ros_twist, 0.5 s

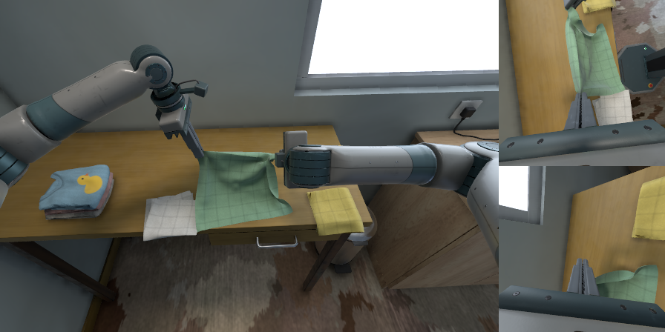R 618 -130 977, 75 0 -66, -66 0 -75, 2. L 622 115 994, 1 -21 -98, -100 0 -1, 2. Base. Head -3 49. Camera 135 -4 1488, 66 -3 -75, -5 -100 0

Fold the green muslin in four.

right_twist: {linear: {x: 0.004, y: 0.000, z: -0.004}, angular: {x: 0.00, y: -0.02, z: 0.00}}
right_gripper: {position: 0.005}
left_twist: {linear: {x: 0.005, y: 0.000, z: -0.005}, angular: {x: 0.00, y: 0.02, z: 0.00}}
left_gripper: {position: 0.000}
cmd_vel: {linear: {x: 0.000, y: 0.000}, angular: {z: 0.000}}
head: {pan: 0.00, tilt: 0.00}
